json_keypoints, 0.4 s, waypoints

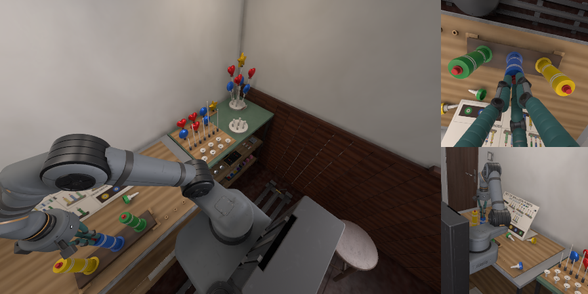R 382 397 214, 1 1 -100, -81 59 0, 10. Base. Camera -7 114 848, 45 -44 -78, -70 -71 0
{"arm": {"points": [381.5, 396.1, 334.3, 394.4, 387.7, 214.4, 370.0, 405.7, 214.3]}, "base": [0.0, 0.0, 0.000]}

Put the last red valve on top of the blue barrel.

{"arm": {"points": [382.3, 396.9, 333.3, 398.8, 384.8, 213.3, 365.6, 408.7, 213.3]}, "base": [0.0, 0.2, 0.001]}
